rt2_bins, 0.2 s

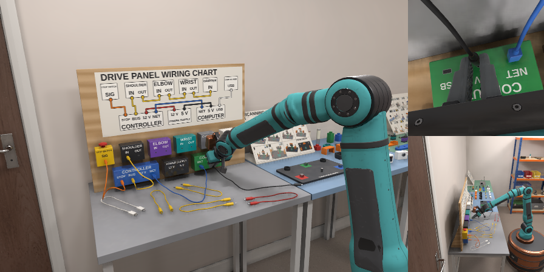R 799 266 60, 73 13 -67, -18 98 0, 11. Camera -416 562 517, 95 -20 -24, -22 -98 -4

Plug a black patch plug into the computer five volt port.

0 129 128 128 128 128 128 255
